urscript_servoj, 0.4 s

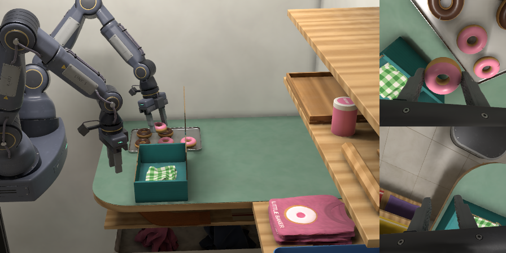R joints -18 22 -15 118 -21 43 -11, 386 -199 183, 0 0 -100, -50 87 0, 35. L joints 10 38 8 104 -31 30 -21, 504 203 118, 19 -16 -97, 65 76 0, 56. Torso joints 575. Base. Camera 605 -1617 1000, 1 90 -44, 100 -2 -2
servoj([-0.3152, 0.3915, -0.2688, 2.0623, -0.3612, 0.7568, -0.1890]) # right
rq_move(173) # right
servoj([0.1815, 0.6691, 0.1393, 1.8099, -0.5358, 0.5185, -0.3732]) # left
rq_move(126) # left
set_torso([0.575])
set_base([0.000, 0.000, 0.0000])

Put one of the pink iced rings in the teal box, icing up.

servoj([-0.3147, 0.3913, -0.2689, 2.0627, -0.3611, 0.7559, -0.1895]) # right
servoj([-0.0993, 0.7735, 0.0780, 1.7704, -0.5583, 0.5111, -0.1317]) # left
rq_move(131) # left
set_base([0.000, 0.000, -0.0003])
